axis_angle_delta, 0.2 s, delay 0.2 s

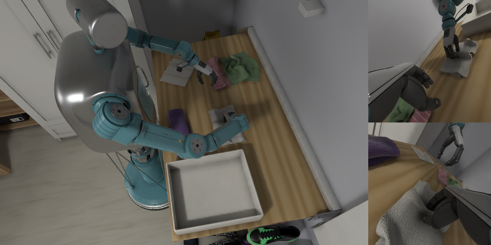R 489 -55 799, -3 7 -100, 6 100 7, 12, tips 16 36 123, 21 62 124, 4 64 124. L 438 169 893, 6 -9 -99, -86 50 -10, 40, tips 15 -20 124, 21 -75 125, 4 -74 125. Base. Camera 252 -715 1915, 2 55 -84, 98 -19 -11

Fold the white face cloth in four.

right position: -0.1 0.0 0.1; rotation: -0.76 0.65 -0.05 0.2; gripper: 0.0; thumb: 0.1 1.5 -0.5; index: 0.0 -1.0 -0.3; middle: 0.0 -0.7 -0.2
left position: 0.0 0.0 0.0; gripper: 4.0; thumb: 0.0 0.0 0.0; index: 0.0 0.0 0.0; middle: 0.0 0.0 0.0
base: 0.0 0.0 0.0
